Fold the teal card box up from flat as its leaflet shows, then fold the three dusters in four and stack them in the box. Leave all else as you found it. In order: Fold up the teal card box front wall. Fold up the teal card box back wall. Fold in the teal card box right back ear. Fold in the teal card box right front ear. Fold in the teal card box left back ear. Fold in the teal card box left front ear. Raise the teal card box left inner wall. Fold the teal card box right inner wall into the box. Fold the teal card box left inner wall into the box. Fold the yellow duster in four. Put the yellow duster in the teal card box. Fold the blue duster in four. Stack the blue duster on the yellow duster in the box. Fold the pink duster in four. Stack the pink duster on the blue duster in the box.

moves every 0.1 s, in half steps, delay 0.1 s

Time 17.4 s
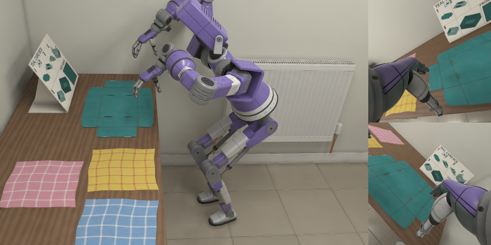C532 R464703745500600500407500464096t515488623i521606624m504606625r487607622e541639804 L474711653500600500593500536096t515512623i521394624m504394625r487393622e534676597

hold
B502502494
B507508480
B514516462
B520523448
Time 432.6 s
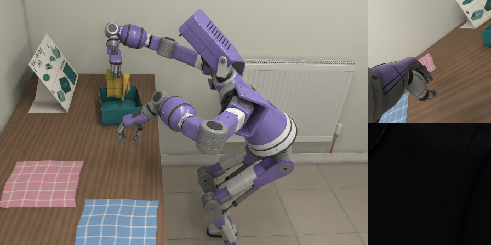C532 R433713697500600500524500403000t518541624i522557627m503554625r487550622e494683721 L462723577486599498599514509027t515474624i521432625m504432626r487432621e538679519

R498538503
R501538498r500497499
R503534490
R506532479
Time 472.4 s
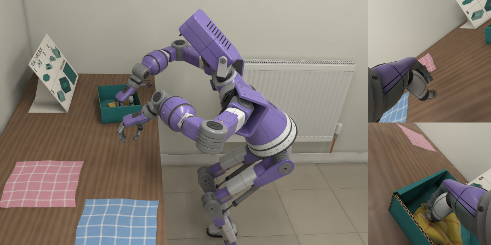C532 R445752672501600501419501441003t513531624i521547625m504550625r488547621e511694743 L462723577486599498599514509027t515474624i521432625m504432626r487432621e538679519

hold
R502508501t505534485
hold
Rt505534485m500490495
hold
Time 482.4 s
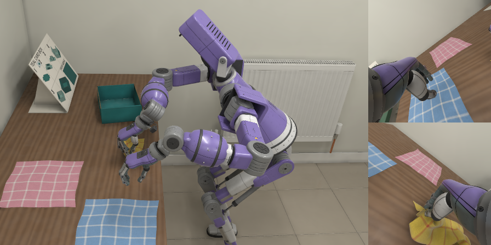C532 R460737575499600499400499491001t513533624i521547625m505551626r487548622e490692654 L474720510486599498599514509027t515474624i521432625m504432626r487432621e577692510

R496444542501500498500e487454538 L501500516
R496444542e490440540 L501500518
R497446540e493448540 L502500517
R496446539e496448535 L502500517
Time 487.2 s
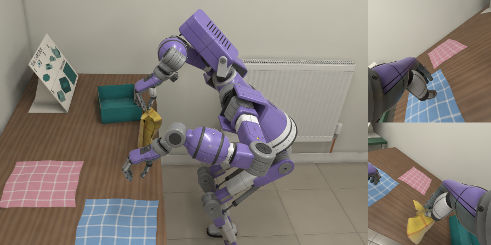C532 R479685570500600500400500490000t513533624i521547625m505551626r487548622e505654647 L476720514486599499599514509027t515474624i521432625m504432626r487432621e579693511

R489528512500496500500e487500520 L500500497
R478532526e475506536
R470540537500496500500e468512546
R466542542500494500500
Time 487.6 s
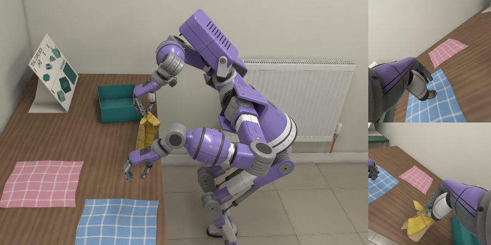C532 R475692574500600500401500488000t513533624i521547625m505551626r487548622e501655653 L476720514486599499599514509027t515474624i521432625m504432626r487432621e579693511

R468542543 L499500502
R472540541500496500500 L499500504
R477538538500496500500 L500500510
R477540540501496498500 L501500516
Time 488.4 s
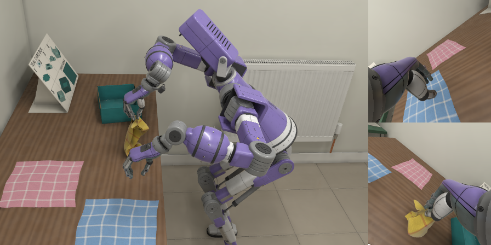C532 R464709591500600500402500482000t513533624i521547625m505551626r487548622e490664672 L476720520486599499599514509027t515474624i521432625m504432626r487432621e579692511

R482538541500496500500 L500500533
R483538540 L499500532
R484538541500498500500 L499500532
R484538541500498500500 L499500532
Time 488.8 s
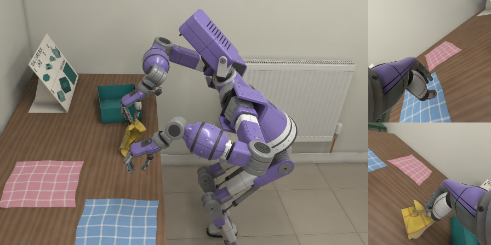C532 R461716599500600500402500480000t513533624i521547625m505551626r487548622e488668679 L476719526486599499599514510027t515474624i521432625m504432626r487432621e578692510

R484538541500496500500 L500500533
R484538541 L499500534
R486538542501498498500 L501500536
R486538542500496500500 L500500537
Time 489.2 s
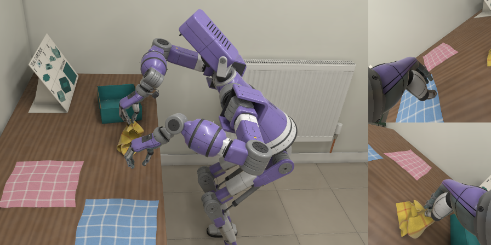C532 R457725609500600500402500478000t513533624i521547625m505551626r487548622e486674690 L476720534486599499599514509027t515474624i521432625m504432626r487432621e575691510

R488540543500496500500 L500500537
R488540543 L498500539
R489540542500498500500 L501500538
R487540540e506514539 L500500537
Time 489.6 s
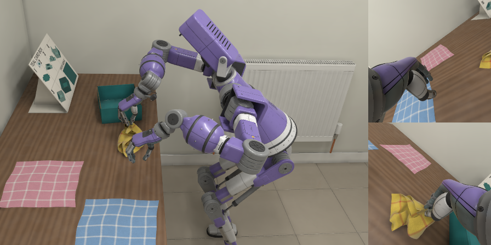C532 R455732617500600500403500476000t513533624i521547625m505551626r487548622e486678697 L475719541486599499599514510027t515474624i521432625m504432626r487432621e573691510

R487538540500498500500e507514538 L500500537
R489538542500498500500 L500502537
R490540543500498500500 L500502540
R489538542500498500500 L500500537
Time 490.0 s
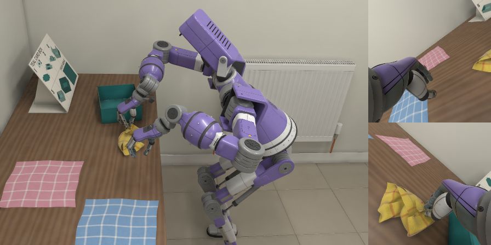C532 R452742626500600500403500474000t513533624i521547625m505551626r487548622e488684708 L475720550486599499599514510027t515474624i521432625m504432626r487432621e568689510

R489538542 L500498533
R489534542 L501500526
R490528537 L501500518
R492520527e505508514 L499500512e493490502
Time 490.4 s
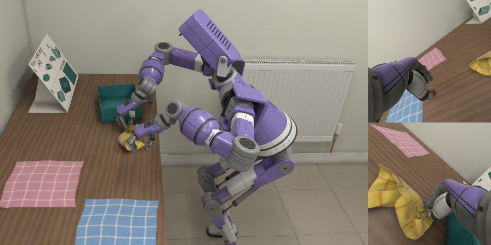C532 R450748634500600500403500474000t513533624i521547625m505551626r487548622e490687714 L476720556486599499599514510027t515474624i521432625m504432626r487432621e565688511

Re504500511
R499502504
hold
hold
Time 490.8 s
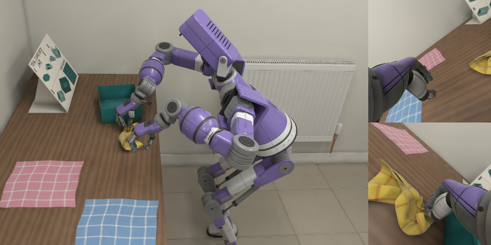C532 R450750637500600500404500474000t513533624i521547625m505551626r487548622e491688716 L475720557486599499599514509027t515474624i521432625m504432626r487432621e564687511

L500500500
hold
hold
hold
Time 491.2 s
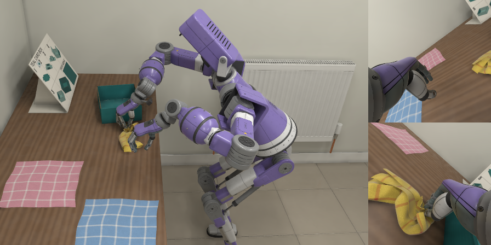C532 R450750637500600500403500474000t513533624i521547625m505551626r487548622e491688716 L475720557486599499599514509027t515474624i521432625m504432626r487432621e564687511

Lt500501500i500499500r500499500
R501488496498500499500 L500494500504502498500t500505500i500495500m500495499r500494500
R502474494496502499500 L499488502507502498500r500495500
R504456488496504499500 L497482500512500497500m500496500
R504446485494504498500 L496478502515502496500
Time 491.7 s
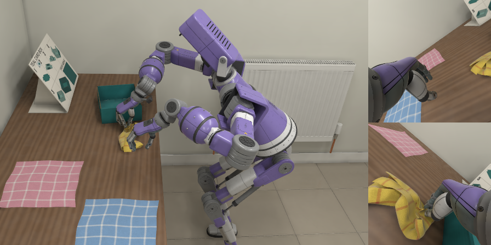C532 R450746636501600498403500475000t513533624i521547625m505551626r487548622e491687716 L475718557487599502599513509036t515478624i521428625m504428625r487428621e564687511

R504440481490504497500e503468500 L494472501518502496500
R506440482487504498500e505472504 L492470504520502497500
R507440480487504498500e503478500 L491472506521502498500
R507440480487504498500e503480502 L490472507521502498500
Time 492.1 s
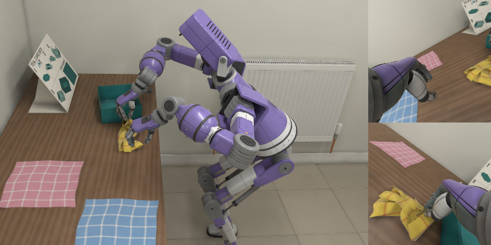C532 R451732631502599489402500478000t513533624i521547625m505551626r487548622e491681716 L474712558490598518599509509037t515479624i521427625m504427625r487427621e564686511

R506442479485504496500e502482501 L488472509520502500500
R507440478485504496500e502482497 L489468512522502501500
R507442478485504496500e502482494 L488470513523502500500
R507442478485504496500e502480494 L485470514523502500500
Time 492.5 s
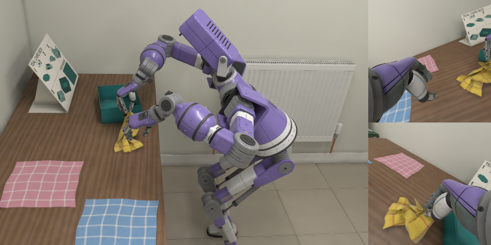C532 R453720626504598479402500481000t513533624i521547625m505551626r487548622e492677715 L471705561490594533599507509037t515479624i521427625m504427625r487427621e563685511

R507444478485502496500e502482494 L484468515521500498500
R506440475486504499500 L484462515523500500500
R508444476484504498500 L485464516523502500500
R506444475484504498500 L482464517524502498500
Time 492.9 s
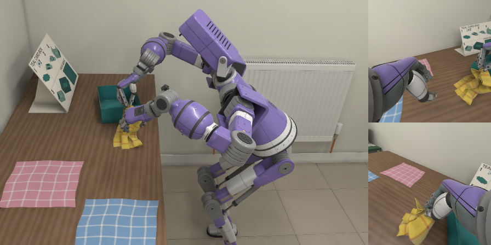C532 R454707621505595468401500484000t513533624i521547625m505551626r487548622e492673714 L468697565491587548599505509037t515479624i521427625m504427625r487427621e560683512

R505446474484506498500 L480462520524500498500
R506446472484506498500 L479458522524500498500
R506446472482506497500e501480486 L478458523524500498500
R506446472482506497500e503478490 L476456525524500498500
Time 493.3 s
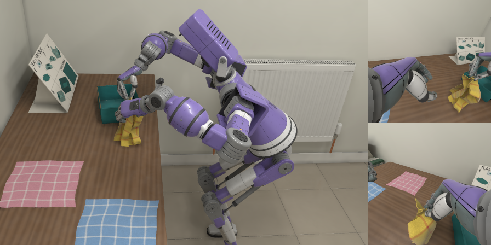C532 R456696615505590457401500488000t513533624i521547625m505551626r487548622e492670711 L464689570493578563600501509037t515479624i521427625m504427625r487427621e555681513

R505456476486504499500 L480464520518500499500
R503472482490502500500 L486474515513500500500
R502484491 L493486510
L498496503504500501500
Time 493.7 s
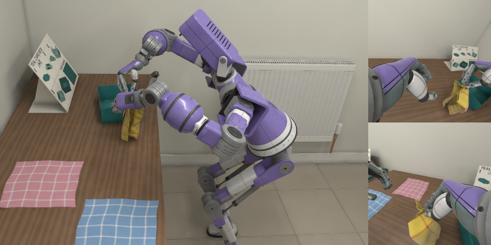C532 R456689611505587450401500490000t512533624i521547625m505551626r487548622e492668710 L461683574494571570600500509037t515479624i521427625m504427625r487427621e551680514

hold
hold
hold
R500500500
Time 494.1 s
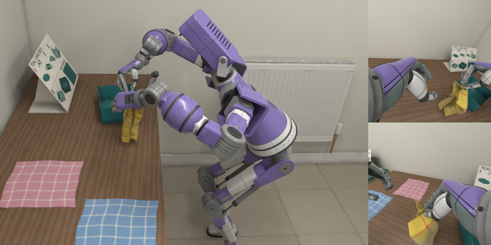C532 R456689611505587450401500490000t512533624i521547625m505551626r487548622e492667709 L461682574494570571600500509037t515479624i521427625m504427625r487427621e551680514

hold
hold
hold
hold
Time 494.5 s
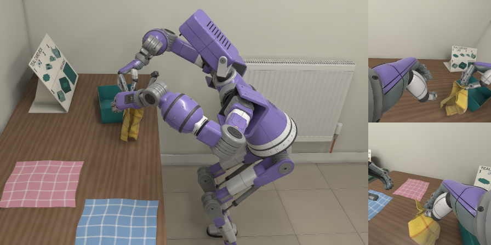C532 R456689611505587450401500490000t512533624i521547625m505551626r487548622e492667709 L461683574494570571600500509037t515479624i521427625m504427625r487427621e551680514

hold
hold
hold
L492498507500504500500t500498500i500501500m500502500r500501500
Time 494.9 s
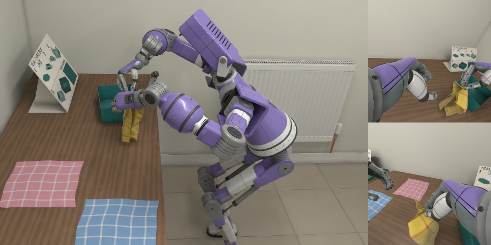C532 R456689610505587450401500490000t512533624i521547625m505551626r487548622e492667709 L461683574494570571600500509037t515479624i521427625m504427625r487427621e551680514

L485496514503510500500t500497500m500501500r500502500
L478494523506516499500t501490498i500504499m500503499
L474494528506518499500t500499500i500500501m500501500
L474496531506520499500t500493499i500504500m500503500
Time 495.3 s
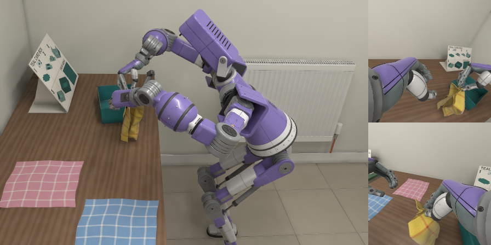C532 R457689610505587450401500490000t512533624i521547625m505551626r487548622e492667709 L457681577500569573600500501028t516473623i521430625m504429625r487429621e547679515

L477496530507520500500t499504501i500500501m500501500
L480498530507522500500
L486498529506522499500i500499500m500499500
L488500529507520498500e466494519
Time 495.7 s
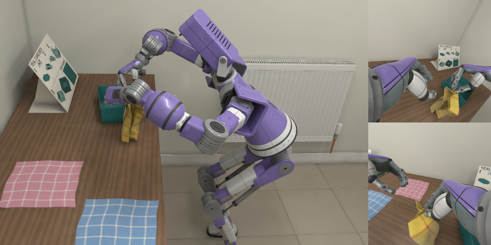C532 R456689610505587450401500490000t512533624i521547625m505551626r487548622e492667709 L453681584513565575599500483031t515476624i521430626m504430625r487429621e536679520

L491502528508520499500
L495502526507520500500
L498506526506518499500
L504512525507516498500
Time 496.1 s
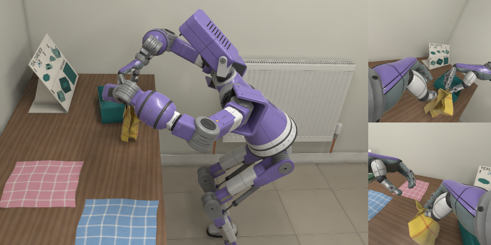C532 R456689610505587450401500490000t512533624i521547625m505551626r487548622e492667709 L452681589523562575596500471031t515476624i521430625m504430625r487429621e531679523

L508522526507516498500
L512524524504514498500
L514524525504512498500
L512522527
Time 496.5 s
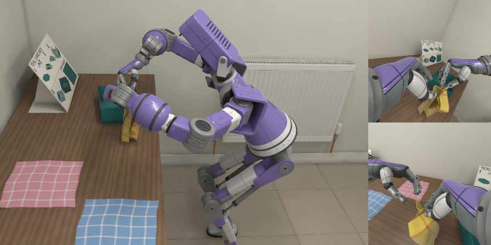C532 R456689610505587450401500490000t512533624i521547625m505551626r487548622e492667709 L455686595533558575591500460031t515476624i521430625m504430625r487429621e527682525

L511520526
L510516520500500500500
L508512513
L504506508
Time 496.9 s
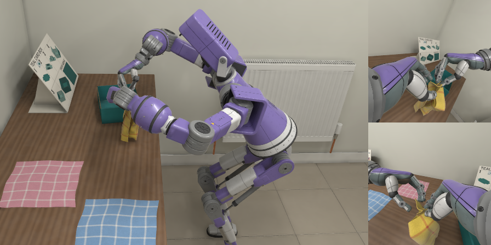C532 R457689610505587450401500490000t512533624i521547625m505551626r487548622e492667709 L457689600534558574591500459031t515476624i521430625m504430625r487429621e528684524

hold
hold
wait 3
L502502501t500495500i500505500m500504500r500505500
L502502504
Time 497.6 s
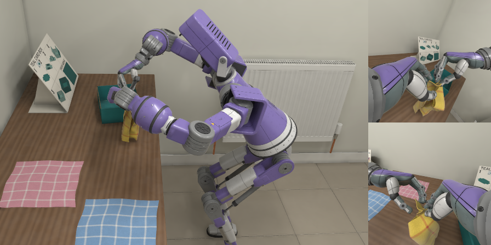C532 R456689611505587450401500490000t512533624i521547625m505551626r487548622e492667709 L457689600534558574591500459031t515476624i521430625m504430625r487429621e528684524

L500502503t500495500i500505500m500505500r500505500
Lt500496500i500505500m500505500r500505500
Lt500496500i500505500m500505500r500505500
Lt500496500i500505500m500505500r500505500
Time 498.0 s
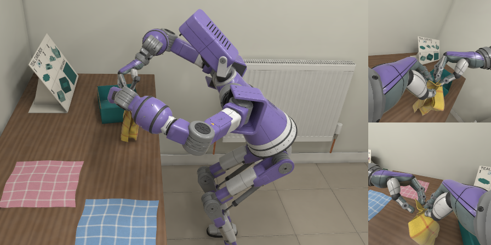C532 R456689611505587450401500490000t512533624i521547625m505551626r487548622e492667709 L457690601534558574591500459020t515471624i521436626m504436625r487436621e528684524

Lt500496500i500506500m500505500r500505500
Lt500496500i500506500m500505500r500505500
Lt500496500i500506500m500505500r500505500
Lt500496500i500506500m500505500r500505500
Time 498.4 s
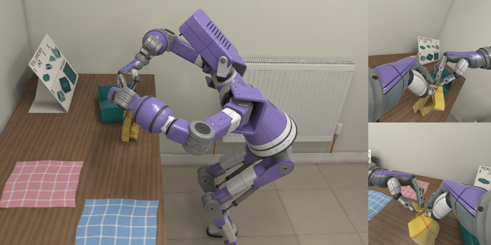C532 R456689610505587450401500490000t512533624i521547625m505551626r487548622e492667709 L457690601534558574591500459007t515465624i521444626m504443625r487443622e528684524

Lt500495500i500506499m500505500r500505500
Lt500495500i500507498m500505500r500505500
Lt500495500m500505500r500505500
Lt500493500m500505500r500505500
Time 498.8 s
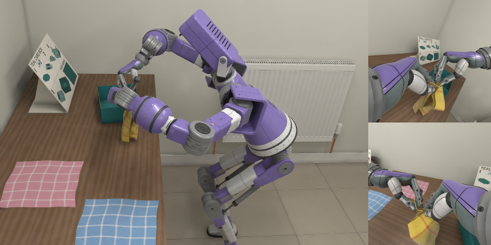C532 R457689610505587450401500490000t512533624i521547625m505551626r487548622e492667709 L457690601534558574591500459000t515462625i521448626m504448625r487448622e528684524

Lt501493498i499504499m500501499
Lt502480493i498511496m500505497
Lt504468485i497519492m501509495
Lt505464482i497522490m501511495
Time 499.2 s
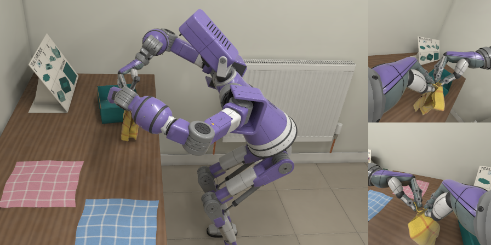C532 R457689610505587450401500490000t512533624i521547625m505551626r487548622e492667709 L457690601534557574591500459000t514461625i521449626m504451625r487453622e528684524

hold
hold
Rt505527490i498486493m500491495 Lm499510494
Rt504522493i498489495m499492496 L500500500
